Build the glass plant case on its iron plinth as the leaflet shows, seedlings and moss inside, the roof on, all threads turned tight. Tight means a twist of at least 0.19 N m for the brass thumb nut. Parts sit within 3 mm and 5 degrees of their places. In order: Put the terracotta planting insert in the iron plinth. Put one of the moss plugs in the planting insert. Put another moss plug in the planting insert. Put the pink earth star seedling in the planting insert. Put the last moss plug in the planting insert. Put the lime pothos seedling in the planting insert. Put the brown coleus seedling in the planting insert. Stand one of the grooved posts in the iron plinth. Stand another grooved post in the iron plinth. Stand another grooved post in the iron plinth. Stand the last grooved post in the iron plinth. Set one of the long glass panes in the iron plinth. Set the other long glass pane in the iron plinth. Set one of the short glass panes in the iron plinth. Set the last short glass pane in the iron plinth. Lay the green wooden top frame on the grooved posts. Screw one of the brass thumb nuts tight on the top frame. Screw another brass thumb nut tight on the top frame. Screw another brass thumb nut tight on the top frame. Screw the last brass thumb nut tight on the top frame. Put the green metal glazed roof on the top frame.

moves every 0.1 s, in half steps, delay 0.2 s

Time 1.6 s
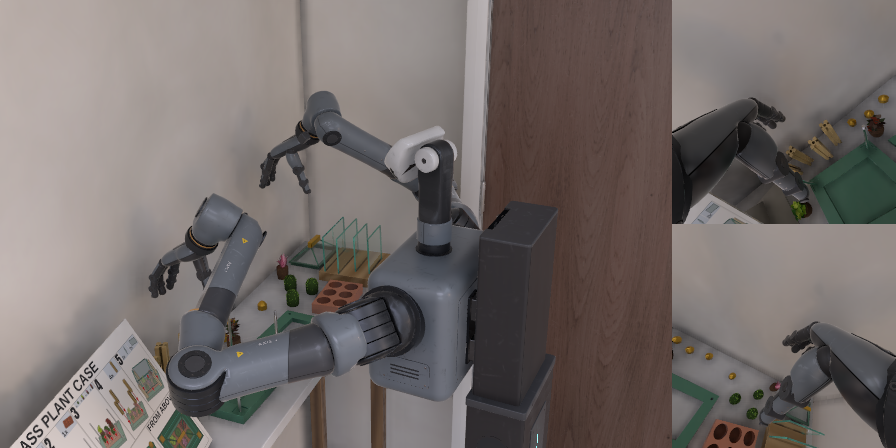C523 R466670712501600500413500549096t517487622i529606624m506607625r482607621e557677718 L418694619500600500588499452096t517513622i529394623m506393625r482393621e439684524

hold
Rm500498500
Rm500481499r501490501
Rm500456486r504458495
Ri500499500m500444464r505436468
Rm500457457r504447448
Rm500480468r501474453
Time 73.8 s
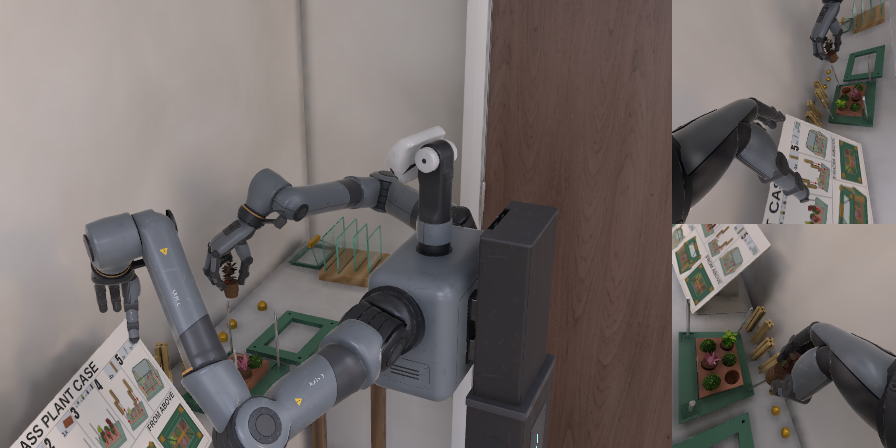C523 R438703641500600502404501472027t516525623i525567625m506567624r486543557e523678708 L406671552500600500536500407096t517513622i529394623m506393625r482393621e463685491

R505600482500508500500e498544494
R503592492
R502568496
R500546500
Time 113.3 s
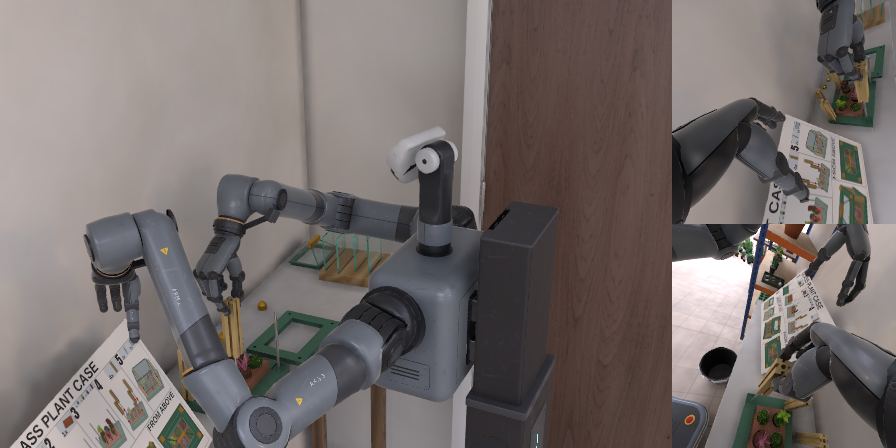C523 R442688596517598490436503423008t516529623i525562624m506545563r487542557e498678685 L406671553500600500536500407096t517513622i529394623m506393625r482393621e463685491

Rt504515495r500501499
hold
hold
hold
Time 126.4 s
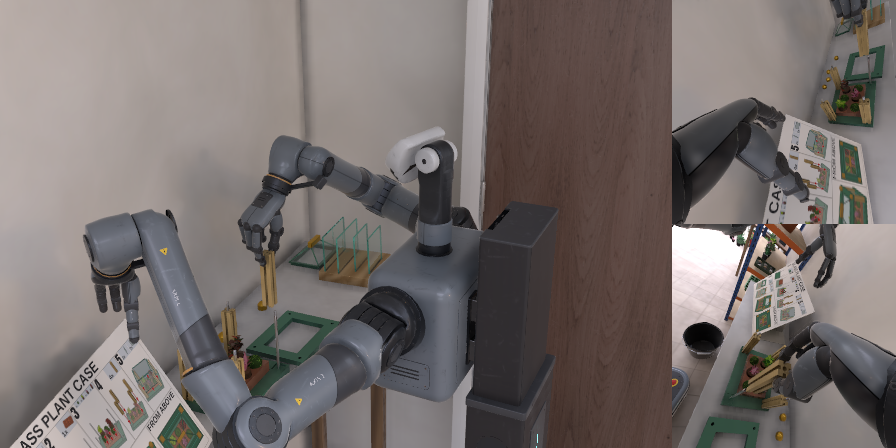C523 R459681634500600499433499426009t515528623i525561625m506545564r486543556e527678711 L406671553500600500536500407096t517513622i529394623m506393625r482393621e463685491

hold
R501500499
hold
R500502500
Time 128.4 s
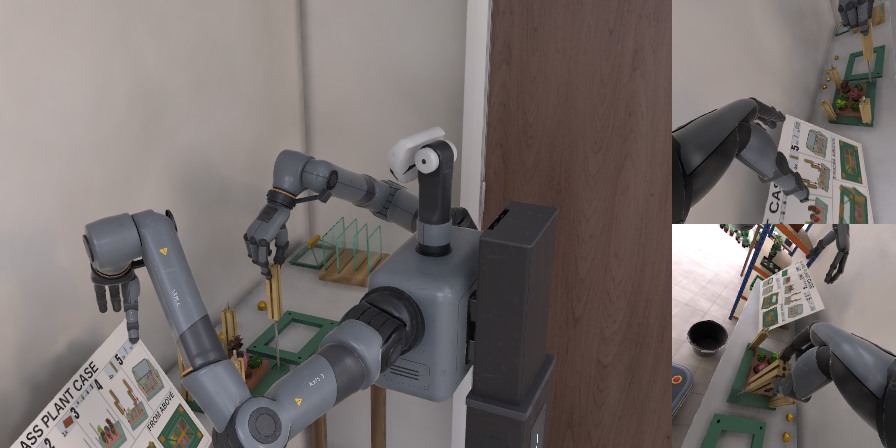C523 R460689634500600500436499423009t516528623i525561625m506545564r486543557e529682711 L406671553500600500536500407096t517513622i529394623m506393625r482393621e463685491

R501536499
R500556500
R500568500
R500574500
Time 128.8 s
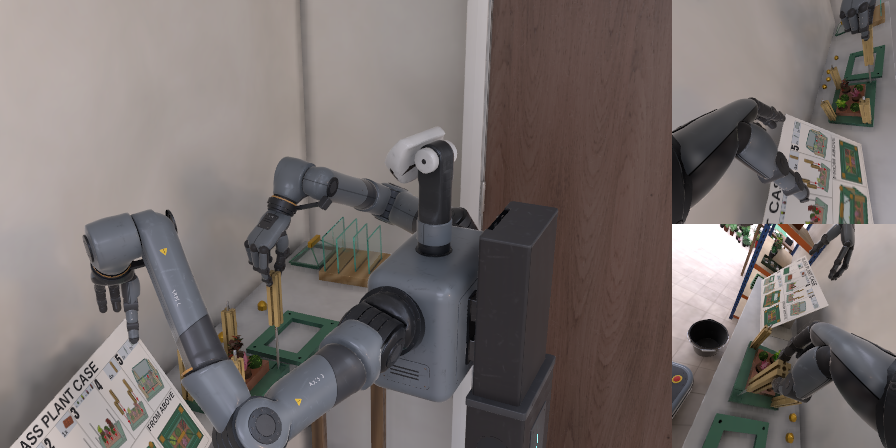C523 R460698634500600500436500424009t516528623i525561625m506545564r486543556e531686712 L406671553500600500536500407096t517513622i529394623m506393625r482393621e463685491

R500574500
R500570500500500500500
R500564500
R500550500500500500500
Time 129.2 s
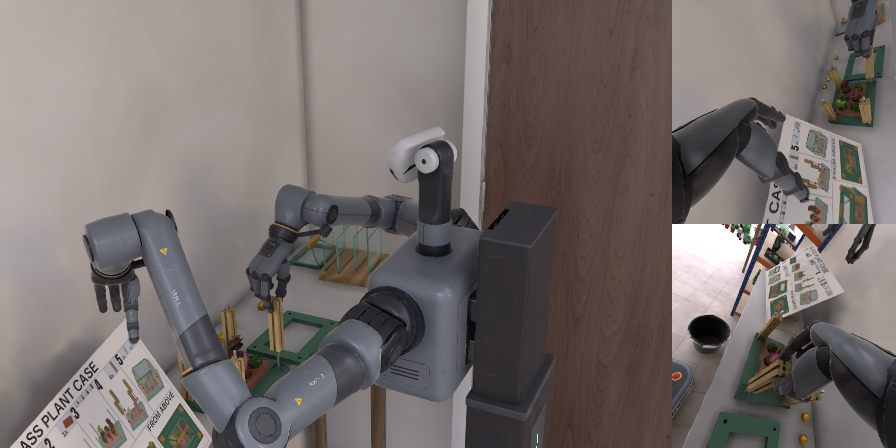C523 R460714634500600500436500423009t516528623i525561625m506545564r486543556e535694712 L406671553500600500536500407096t517513622i529394623m506393625r482393621e463685491

R500536500
R500522500
R500512500
hold
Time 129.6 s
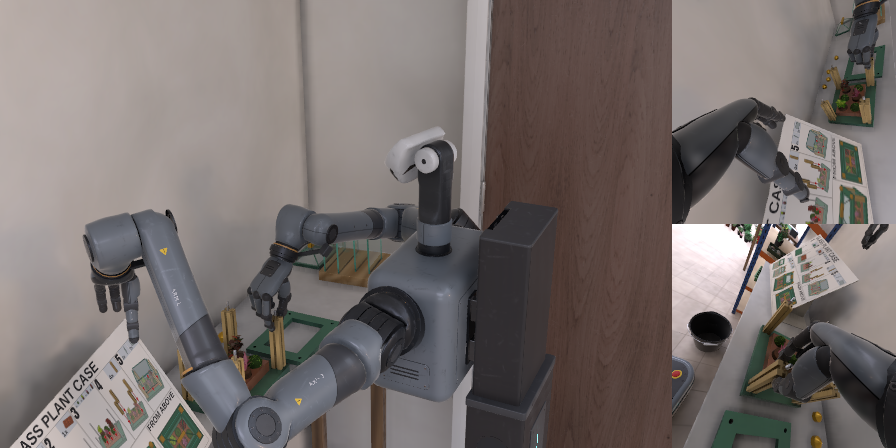C523 R460722634500600500436500423009t516528623i525561625m506545564r486543557e537698712 L406671553500600500536500407096t517513622i529394623m506393625r482393621e463685491

hold
Rt503512497i499488496
Rt501504499i500496499
Rt500499500i500501500
Rt500499500i500501500
Rt500498500i500502500
Rt500498500i500502500
Rt501494500i501507500m500500502r500499502
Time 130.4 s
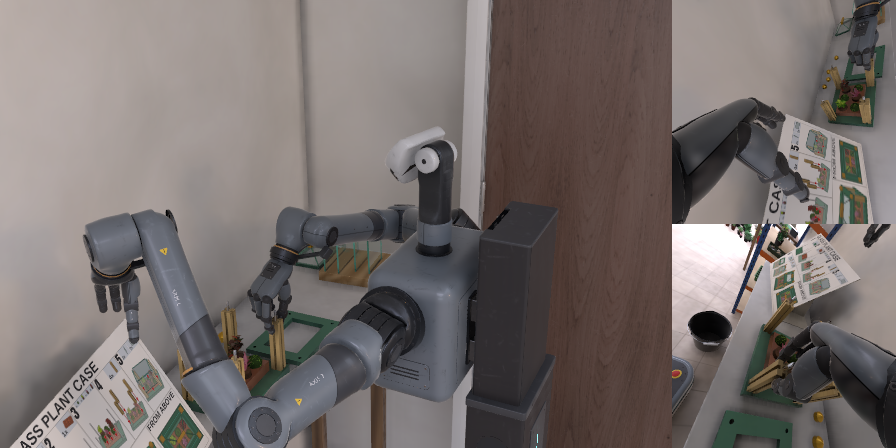C523 R460722634500600500436500423012t516526623i525564625m506545564r486543557e538698712 L406671553500600500536500407096t517513622i529394623m506393625r482393621e463685491

Rt501493500i501508500m500499505r500499505
Rt501496500m500498507r500497506
Rm500499507r500498506
Rm500500506r500499505
Rr500500504
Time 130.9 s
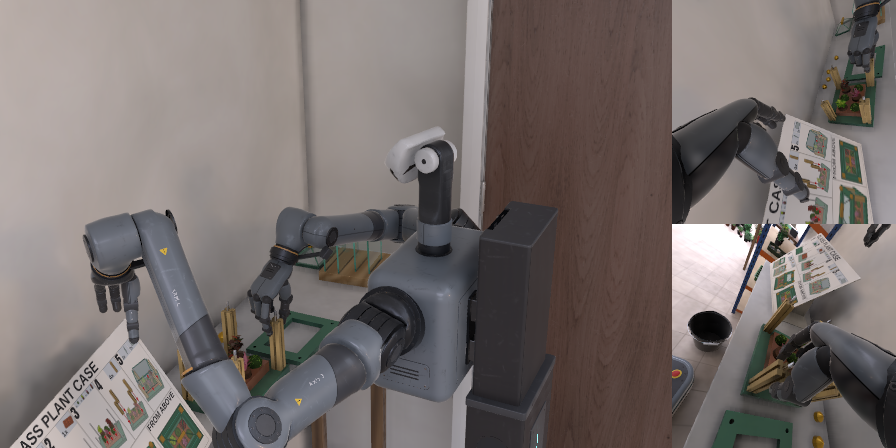C523 R460722634500600500436500423021t517520623i526572625m506543570r487540562e538698712 L406671553500600500536500407096t517513622i529394623m506393625r482393621e463685491

R500498500
R501488499m500500501
R501476499m500500501
R500460500
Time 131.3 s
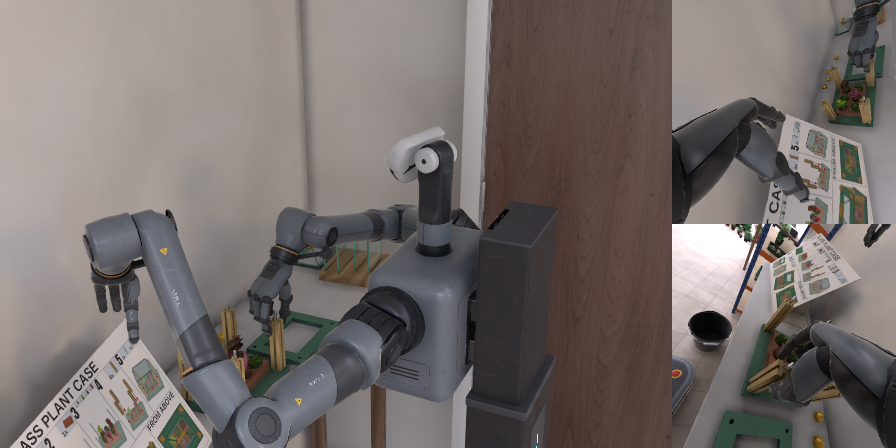C523 R460722634500600500436500423021t517520623i526572625m506544574r487540566e537697712 L406671553500600500536500407096t517513622i529394623m506393625r482393621e463685491

R500448500
R501448501
R500456500
R500476500
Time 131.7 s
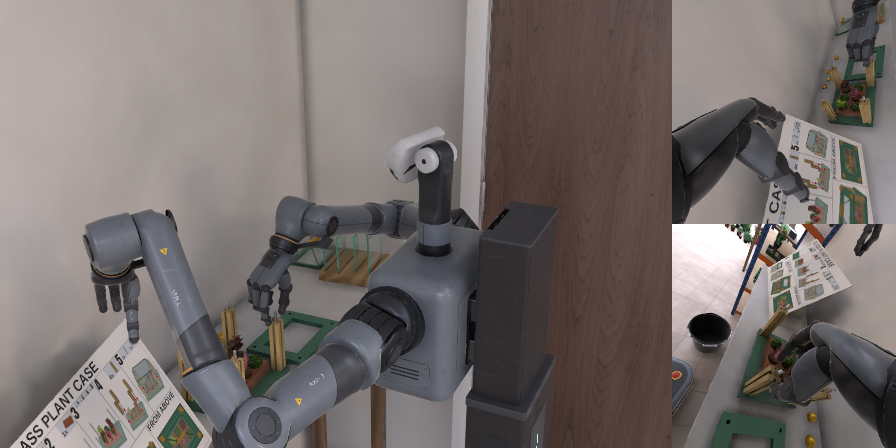C523 R460712634500600500436500423021t517520623i526572625m506544575r487540566e535693712 L406671553500600500536500407096t517513622i529394623m506393625r482393621e463685491

R500492500
hold
hold
hold
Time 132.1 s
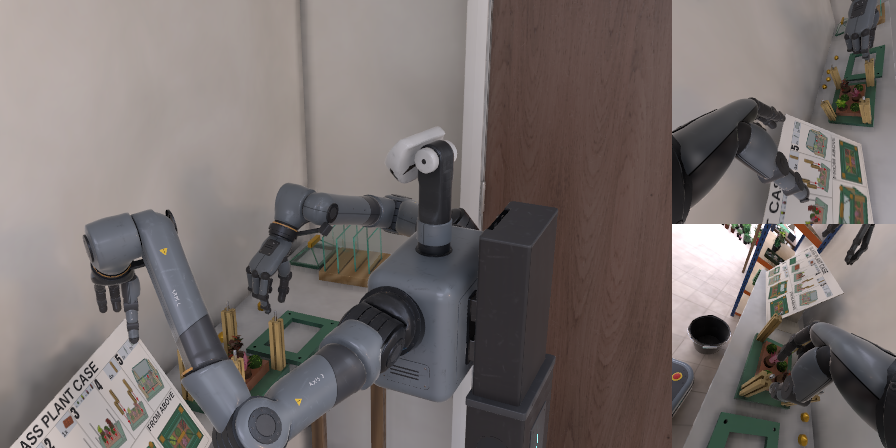C523 R460708634500600500436500423021t517520623i526572625m506544575r487540566e534692712 L406671553500600500536500407096t517513622i529394623m506393625r482393621e463685491

Rt500497501i500505501m500500504
Rt500487502i501516502m500506523
Rt500475500i503527500m500529543
Rt500472498i503527498m500552544
Rt500478497m500553527
Ri501509498m500539508
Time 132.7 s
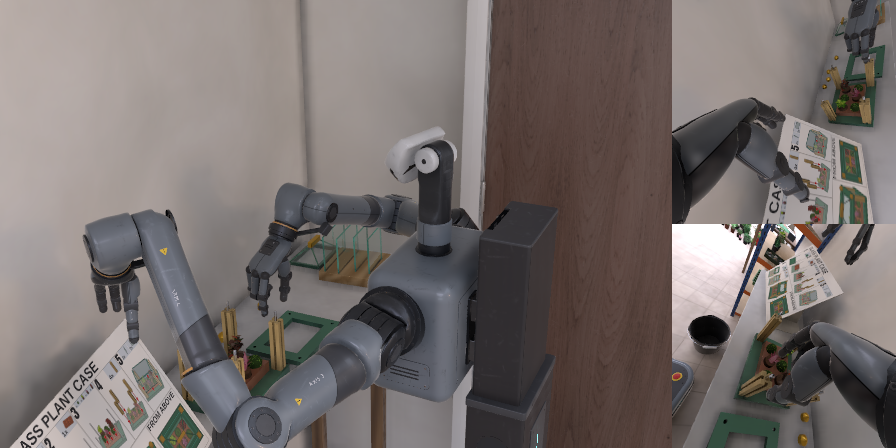C523 R460708634500600500436500423055t517504625i528593627m506557608r487540566e534692712 L406671553500600500536500407096t517513622i529394623m506393625r482393621e463685491

Rm500519500
hold
hold
hold
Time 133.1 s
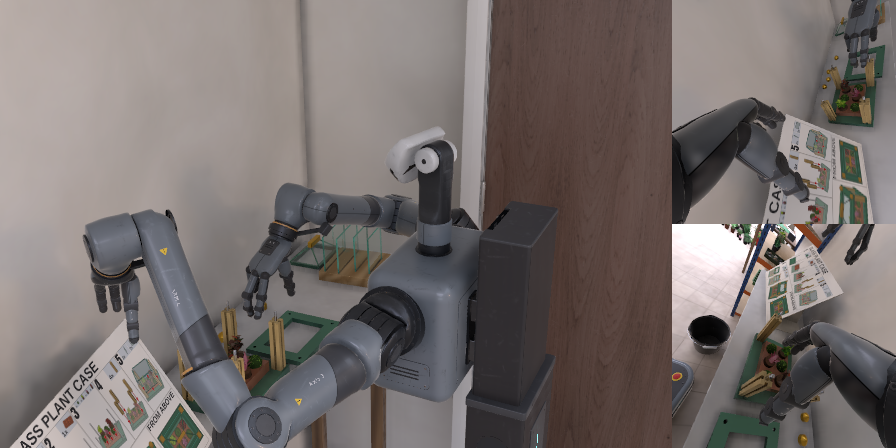C523 R460708634500600500436500423096t517487622i529605624m506606625r487540566e534692712 L406671553500600500536500407096t517513622i529394623m506393625r482393621e463685491

R501498504t500503501i500499500
R506490519499506499500t500512502i499494501m500494500
R512484540499512499500t500518502i499490501m500488500
R517486570497518497500i499491499
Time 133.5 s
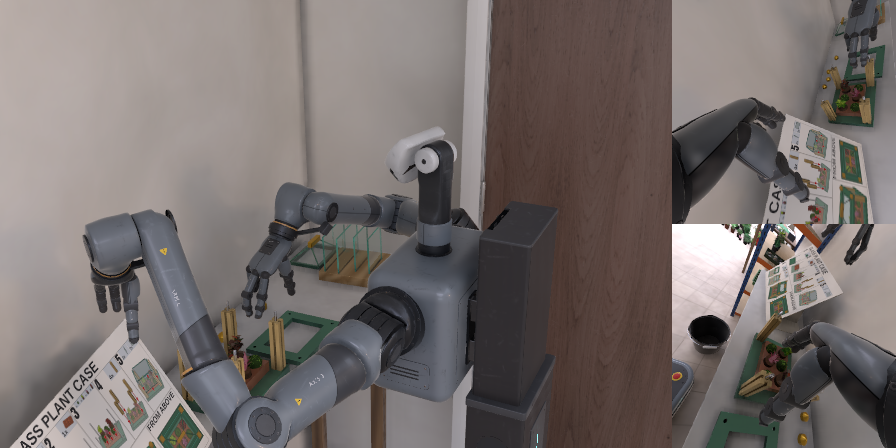C523 R460707635501600499434500425096t517490623i528600625m506606625r487540566e535691713 L405671553500600500536500407096t517513622i529394623m506393625r482393621e463685491

R523492595497524497500t500511500m500489500
R526500611497530497500t500510500i500495499m500488500
R527506615496532496500t500513500i499491500m500488500e607474512
R527508615496530496500t500513500i499488500m500488500
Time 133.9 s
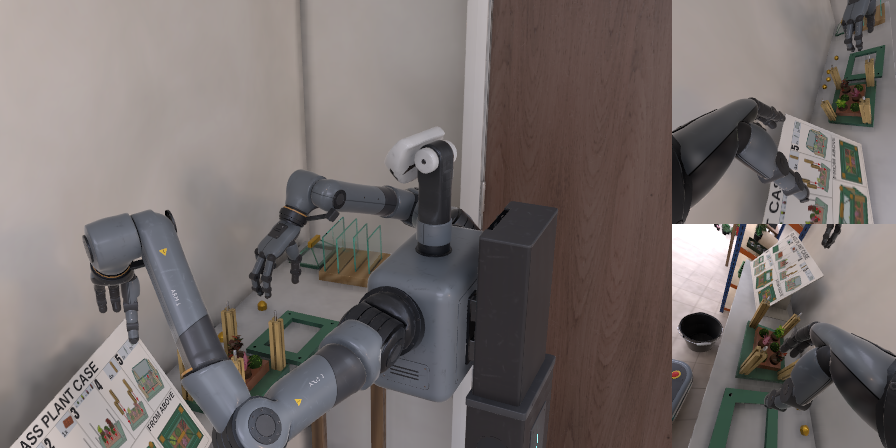C523 R466705658502600496420499440063t517510624i527589625m506589625r487540566e553689717 L406671553500600500536500407096t517513622i529394623m506393625r482393621e463685491

R527508615496530498500t500510500i499489500m500488500
R527508615496532498500t500508500i499489500m500488500
R527510615496532496500t500508500i499488500m500488500
R527510618495532497500t500509500i499487500m500487500
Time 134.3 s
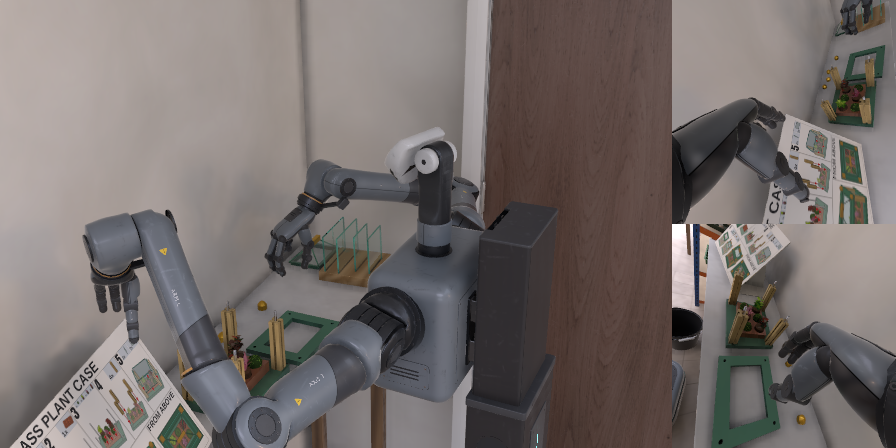C523 R472707680502600492409498458039t517521624i526577625m506576625r487540566e576682716 L406671553500600500536500407096t517513622i529394623m506393625r482393621e463685491

R527508618496532498500t500501499i500498499m500498499
R529508616496530498500t501507498i500496499m500496498r500500499
R530510615496530498500t500503500i500497500m500497500r500500501
R529510616497532500500t500504499i500496500m500496500r500501500
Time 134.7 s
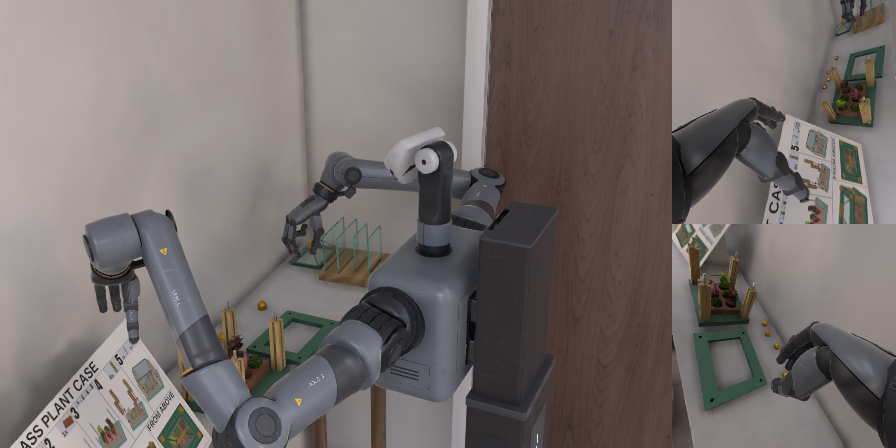C523 R479709709501599487401498483022t517529623i525567624m506567624r487540566e589677712 L406671553500600501536501407096t517513622i529394623m506393625r482393621e463685491

R529508616497532500500t500507498i500495499m500495499r500500498
R529508616496532498500t500499500i500499500m500499500r500500501
R529510616496530498500t500504499i500498499m500498499r500500499e503498497
R527510615496530501500t500496502i500501501m500501501r500500501
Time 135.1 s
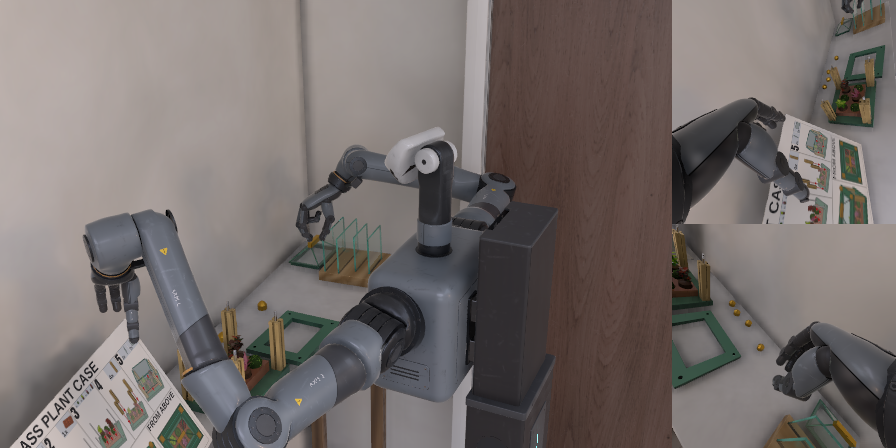C523 R485710731497599484400498505012t517534622i525562624m506562623r487540565e593680710 L406671553500600500536500407096t517513622i529394623m506393625r482393621e463685491

R527510615496532501500t500501500i500499500m500499500
R528512609497530500500t501506498i500497499m500497499r500500498
R524512599497528500500t500499500i500501500m500501500r500500501
R518514575499520501500i500501501m500502501r500500501
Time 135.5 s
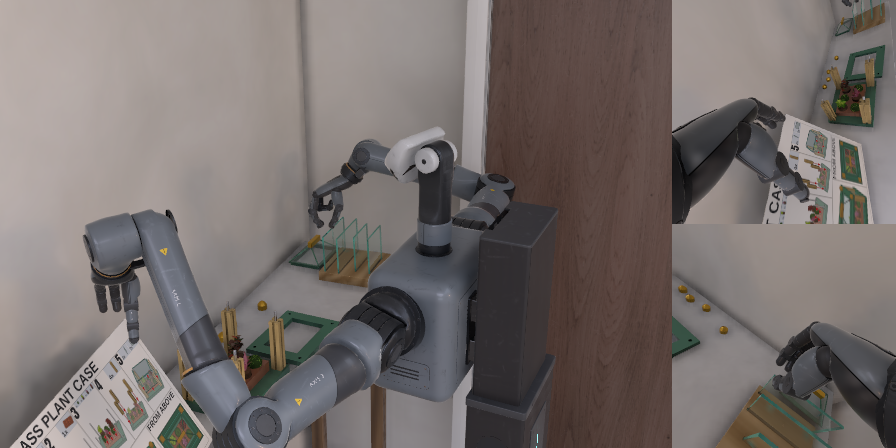C523 R491713756493598481404498527012t517533623i525562624m506561624r487540566e591680711 L406671553500600500536500407096t517513622i529394623m506393625r482393621e463685491

R510514547499512501500t499495502i500502501
R503508521500506500500
hold
R500500500
